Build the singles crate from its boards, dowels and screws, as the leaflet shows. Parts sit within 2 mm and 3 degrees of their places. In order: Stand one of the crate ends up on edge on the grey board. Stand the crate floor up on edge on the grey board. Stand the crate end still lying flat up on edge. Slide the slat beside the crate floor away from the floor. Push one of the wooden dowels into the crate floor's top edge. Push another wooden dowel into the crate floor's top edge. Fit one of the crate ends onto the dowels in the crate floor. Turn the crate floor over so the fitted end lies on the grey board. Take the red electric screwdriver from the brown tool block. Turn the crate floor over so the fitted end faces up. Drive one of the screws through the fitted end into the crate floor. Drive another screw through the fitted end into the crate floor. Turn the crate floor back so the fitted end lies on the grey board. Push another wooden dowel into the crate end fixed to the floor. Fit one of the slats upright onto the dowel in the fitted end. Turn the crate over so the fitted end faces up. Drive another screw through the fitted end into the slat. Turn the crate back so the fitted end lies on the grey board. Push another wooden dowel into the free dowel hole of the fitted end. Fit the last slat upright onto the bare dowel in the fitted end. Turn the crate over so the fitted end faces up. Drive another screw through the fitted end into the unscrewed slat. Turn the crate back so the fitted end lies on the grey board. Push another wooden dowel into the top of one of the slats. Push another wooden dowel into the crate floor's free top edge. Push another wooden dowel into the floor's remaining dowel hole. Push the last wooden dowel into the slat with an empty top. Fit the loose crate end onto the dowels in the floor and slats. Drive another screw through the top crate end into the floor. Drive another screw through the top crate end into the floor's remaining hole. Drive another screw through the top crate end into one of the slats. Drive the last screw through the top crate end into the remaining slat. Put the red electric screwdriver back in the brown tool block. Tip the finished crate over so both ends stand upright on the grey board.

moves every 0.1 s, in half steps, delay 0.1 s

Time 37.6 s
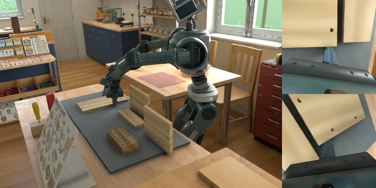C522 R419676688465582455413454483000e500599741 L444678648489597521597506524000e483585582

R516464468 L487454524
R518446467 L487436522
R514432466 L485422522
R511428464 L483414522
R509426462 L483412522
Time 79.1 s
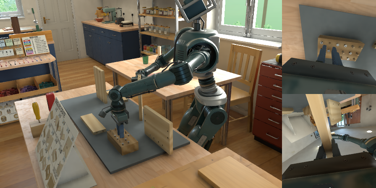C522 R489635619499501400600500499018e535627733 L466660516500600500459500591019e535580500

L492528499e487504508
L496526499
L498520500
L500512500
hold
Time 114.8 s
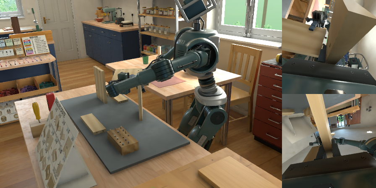C522 R489636619499502400600500499018e534627734 L482612596543503590500400503018e518579512

L500502502506500501500
L500506502508500501500
L500508502508500499500
L500508502
L502508502
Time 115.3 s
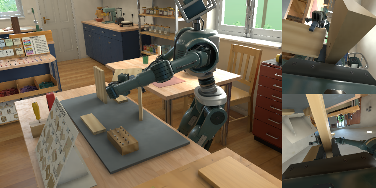C522 R489636619499502400600500499018e534627734 L482614596543500591500400500018e517581513

L502510500
L500512500
L500514500
hold
hold
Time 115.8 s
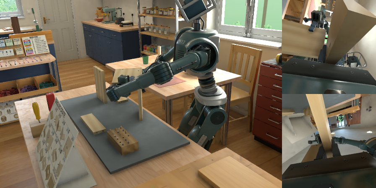C522 R489636619498502400600500498018e535627733 L482615596543496590498400496018e517583513

hold
hold
L500508498
L499504496
L499502496
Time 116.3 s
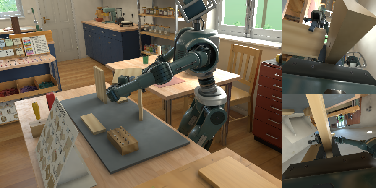C522 R489636619498502400600500498018e535627733 L482615596542496590498400496018e517583513

hold
hold
hold
hold
L500504500
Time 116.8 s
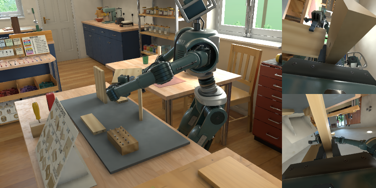C522 R489636619499502400600500499018e535627733 L482615596542496590498400497018e517583513

L500506500
hold
L498504500
L502504500
L502504500496502502500
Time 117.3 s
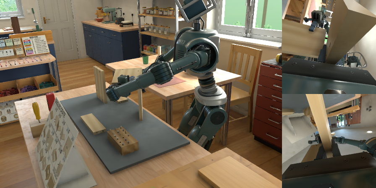C522 R489636619498502400600500498018e535627733 L482615596543497590499400497018e517583513

hold
L502504500496504502500
hold
hold
L502504498497500504500
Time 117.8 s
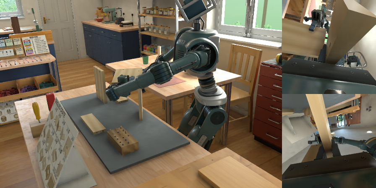C522 R489636619499502400600500499018e535627733 L482615596544497590498400497018e516583514

L499504496
hold
L496506497
L496504499
hold
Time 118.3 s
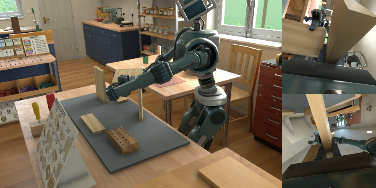C522 R489636619498502400600499498018e535627733 L482615595544497590499400497018e516583514

hold
L500504498499502504500
L500504498498504502500
L500504498498504502500
L500504500498504502500
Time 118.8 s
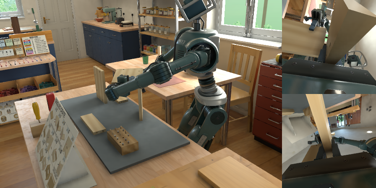C522 R489636619499502400600500499018e535627733 L482615595546497589499400497018e516583514

hold
L500502500497502504500
L502502500
L502504500
L500504500498502502500
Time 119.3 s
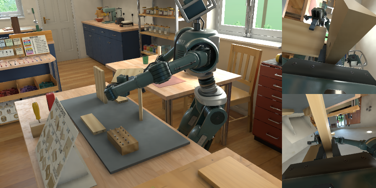C522 R489636619499502400600500499018e535627733 L482615595548497588499400498018e515583515

L500504500
hold
L502502502
L502502504
L503502506
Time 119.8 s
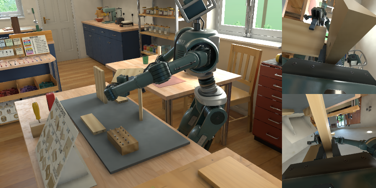C522 R489636619499502400600500499018e535627733 L482615595548497588499400497018e515583515

L504504503
hold
L504502501
L504502499
L500502498
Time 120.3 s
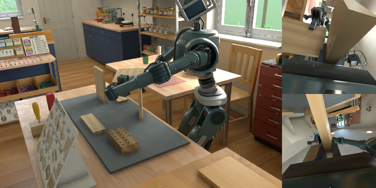C522 R489636619499502400600500499018e535627733 L482615596548497588499400497018e515583515

hold
L498504500498498502500
hold
L500502500498500502500
L500502498
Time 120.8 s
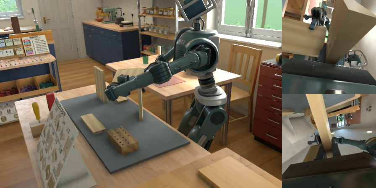C522 R489636619499502400600500499018e535627733 L482615596547497588499400497018e515583515

hold
hold
L500502498498502502500
hold
hold
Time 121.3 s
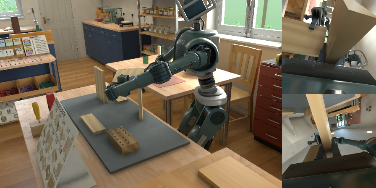C522 R489636619499502400600500499018e535627733 L482615595548497588499400498018e515583515

hold
L499502496
hold
L497502494
L495502495
L496502497
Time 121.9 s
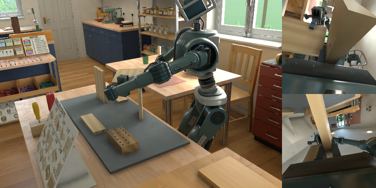C522 R489636619499502400600499499018e534627733 L482615595548497587499400498018e515583515

L496502499
L494502501
hold
L497502504
hold
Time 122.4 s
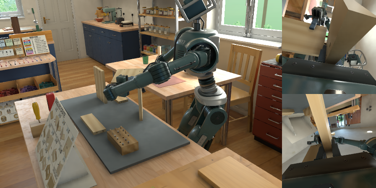C522 R489636619498502400600499498018e535627733 L481615595549497587498400498018e514583516

L499502504
L499502506
hold
L501502506
L503502506
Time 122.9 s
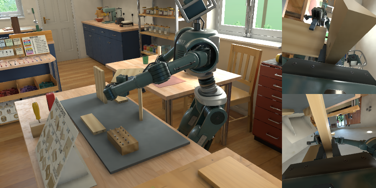C522 R489636619499502400600500499018e535627733 L481615596549497587498400498018e514583516

hold
L502500500499500504500
L500500498
hold
L500500498
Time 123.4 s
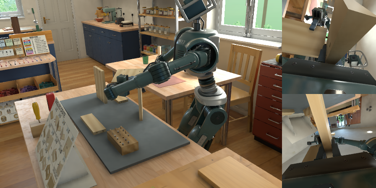C522 R489636619498502400600499498018e535627734 L482615596548498588499400499018e514583516

L500502500
hold
L502502500500500502500
L504502499
hold
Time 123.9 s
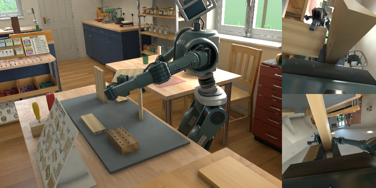C522 R489636619498502400600500498018e535627734 L482615596548498588499400498018e515583515

L504502499
L506502499
hold
L506502497
L503504496
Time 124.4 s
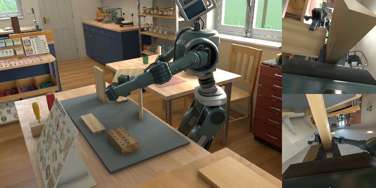C522 R489636619498502400600500498018e535627734 L483615596547498588499400498018e516583514

L503504494
L503502492
L505504489
L503504490
L500504488
